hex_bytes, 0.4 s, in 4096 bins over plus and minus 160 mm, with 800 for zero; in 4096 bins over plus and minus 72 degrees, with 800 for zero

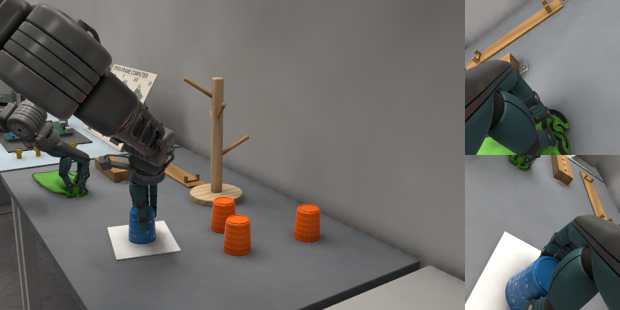R -184 412 953, 0 100 1, -24 -1 97, 44, tips 15 17 124, 21 76 126, 3 76 125, -13 69 122. L -404 443 1220, 1 100 0, -76 1 -65, 3, tips 15 -32 124, 22 -50 126, 4 -50 126, -12 -47 122. Base. Camera 1262, 1 27 96, 100 -2 0

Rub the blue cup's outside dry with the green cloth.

7FC7FF7BE800800800AFD800800800800800800800800800800800800800800800800800800FFF800800800800800800800800800800800800800800800
